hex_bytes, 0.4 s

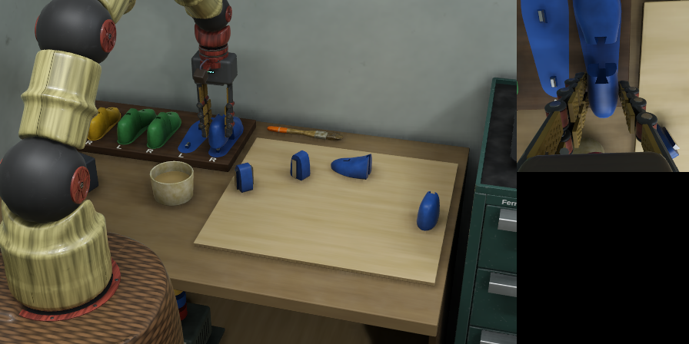R -114 957 1727, 0 100 0, 96 0 -28, 38. Base. Camera 1822, -1 53 85, 100 2 0

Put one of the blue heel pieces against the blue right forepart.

80A8058C481282B81DC86800800800
